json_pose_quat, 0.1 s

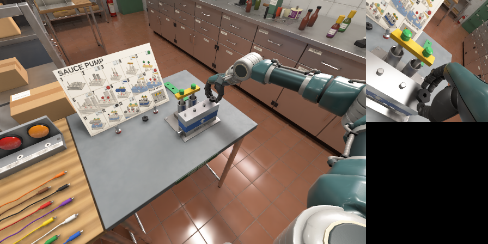R 591 -376 989, 0 2 -100, 98 21 1, 28, tips 15 25 124, 24 68 125, 6 68 124, -9 39 59, -21 39 54. Base. Head -23 49. Camera 125 -36 1470, 61 -25 -75, -39 -92 0
{"arm": {"position": [0.591, -0.376, 0.989], "rotation": [0.004, -0.627, -0.779, -0.007], "gripper": 0.028, "thumb": [0.015, 0.025, 0.124], "index": [0.024, 0.068, 0.125], "middle": [0.006, 0.068, 0.124], "ring": [-0.009, 0.039, 0.059], "little": [-0.021, 0.039, 0.054]}, "base": [0.000, 0.000, 0.000], "head": [-0.401, 0.850]}

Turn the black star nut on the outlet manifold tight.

{"arm": {"rotation": [0.005, -0.637, -0.771, -0.008], "gripper": 0.023, "thumb": [0.015, 0.028, 0.125], "index": [0.024, 0.065, 0.126], "middle": [0.007, 0.065, 0.125], "ring": [-0.010, 0.041, 0.066], "little": [-0.021, 0.039, 0.060]}, "head": [-0.401, 0.849]}
